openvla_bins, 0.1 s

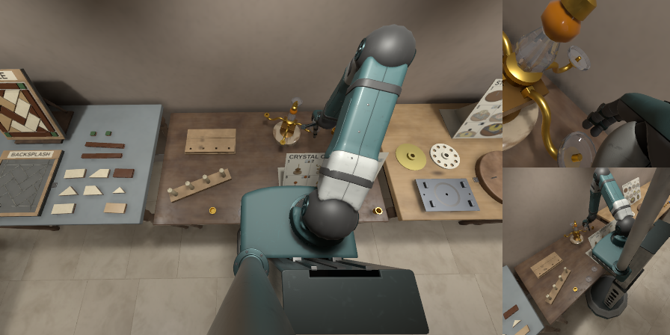R 317 -202 977, 13 41 90, 12 -91 40, 83, tips 15 -2 125, 24 96 126, 7 96 125. Base. Head 0 69. Camera 988, 0 -36 -93

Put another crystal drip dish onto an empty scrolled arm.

127 128 125 128 128 128 221 128 128 128 128 128 128 128 128 128 128 128 128 128 128
